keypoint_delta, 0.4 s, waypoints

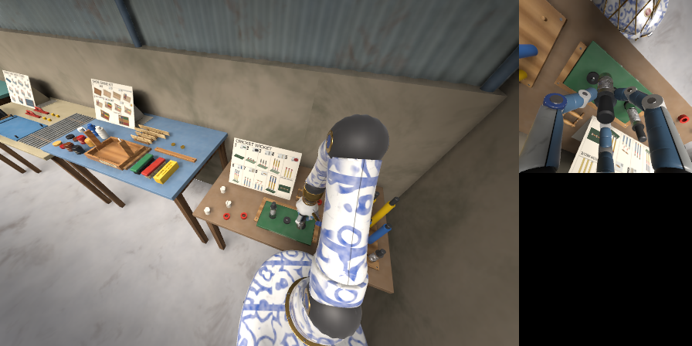R 201 739 378, 1 100 -1, -98 1 19, 27, tips 0 -22 146, 19 12 146, -18 10 146. Base. Camera 918, 0 75 66, 100 0 0

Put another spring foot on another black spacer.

R443507567484500519514499485t500520490i473484483m525486485 B500500500
